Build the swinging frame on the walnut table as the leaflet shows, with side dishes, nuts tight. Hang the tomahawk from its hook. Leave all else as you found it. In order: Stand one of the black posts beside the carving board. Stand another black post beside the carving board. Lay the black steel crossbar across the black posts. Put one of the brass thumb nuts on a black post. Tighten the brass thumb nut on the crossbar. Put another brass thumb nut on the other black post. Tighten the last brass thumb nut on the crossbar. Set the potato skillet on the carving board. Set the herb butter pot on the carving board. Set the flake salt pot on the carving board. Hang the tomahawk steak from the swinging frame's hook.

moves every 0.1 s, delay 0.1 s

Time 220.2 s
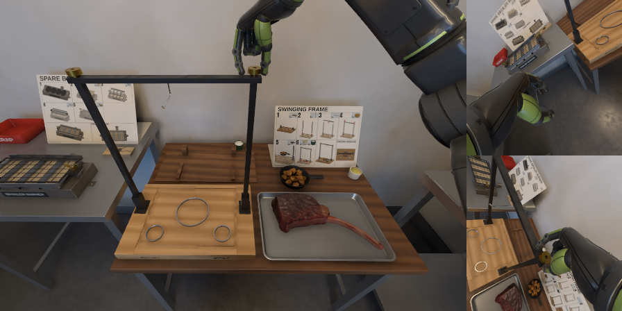C540 R511535363501600500437501578005t498531624i532559625m507544570r490542561l479541556e576528306 L354603270501600499509499400042t515482624i524425625m507424625r490460566l478461560e388555180 E500541

Rt508506500i495494498
Rt507504499i497498499
Rt508503499i497499499
Rt509503499i496499499
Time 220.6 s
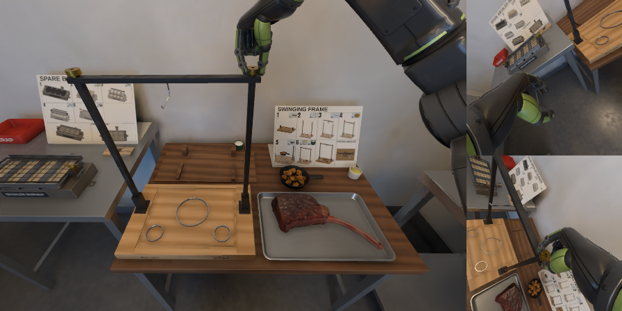C540 R511535363501600500437500578001t503534624i527555624m507544570r490542561l479541556e575528306 L354603270501600499509499400042t515482624i524425625m507424625r490460566l478461560e388555180 E500541

Rt509503498i494499498
Rt510504498i493499498
Rt509505498i493498499
Rt507504498i495498499
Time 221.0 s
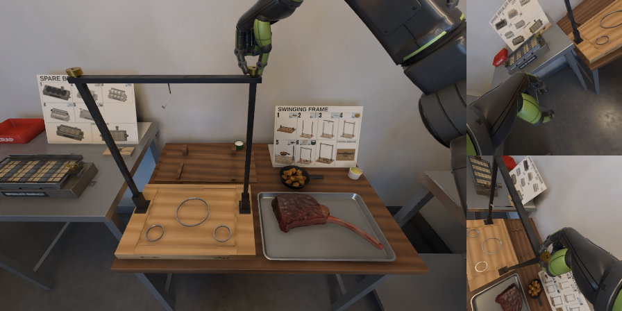C540 R510535363501600500437501578003t513533623i521558623m507544570r490542561l479541556e576528306 L354603270501600499509499400042t515482624i524425625m507424625r490460566l478461560e388555180 E500541

Ri497498500
Rt500490502i497509502
Rt499486502i497512502
Rt498487502i497512501
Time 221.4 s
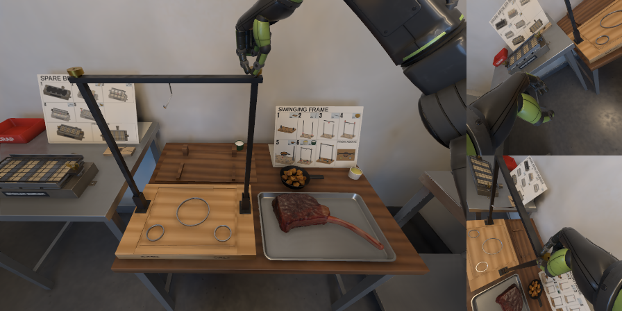C540 R510535363501600500437501577006t517531623i516561624m507544570r490542561l479541556e576528306 L355603270501600499509499400042t515482624i524425625m507424625r490460566l478461560e388555180 E500541

Rt494493500i503506500
Rt487500500i511499500
Rt483506500i516494500
Rt485508500i514492500
